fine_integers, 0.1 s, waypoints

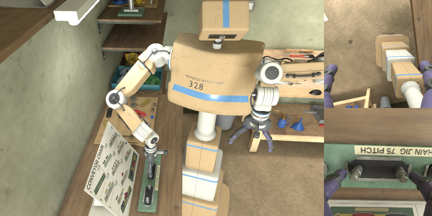R 277 -238 46, 1 0 -100, 98 22 1, 100, tips 0 -59 146, 0 58 147. L 357 201 444, 0 0 -100, 0 -100 0, 126, tips 0 75 146, 0 -74 147. Base. Camera 1092 77 1160, -74 -23 -63, -29 96 0
27696,-23835,4632,19639,24482,87,10013,0,-5864,14642,0,5810,14713,35676,20116,44355,-31413,-2,36,12610,0,7457,14601,0,-7407,14654,0,0,0

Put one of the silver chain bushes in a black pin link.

27593,-23937,6058,19585,24380,-24,9992,0,-5863,14644,0,5871,14702,35712,20115,44354,-31416,-2,17,12610,0,7457,14601,0,-7407,14654,16,-24,6
